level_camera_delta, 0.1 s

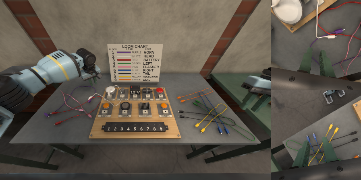R 466 309 212, -8 96 -28, -96 0 30, 30. L -295 408 486, -19 97 16, -74 -3 -68, 18. Base. Head 0 45. Camera 543, 0 70 71, 100 0 0

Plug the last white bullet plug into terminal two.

R500500500 L508528502504476505500 B500500500
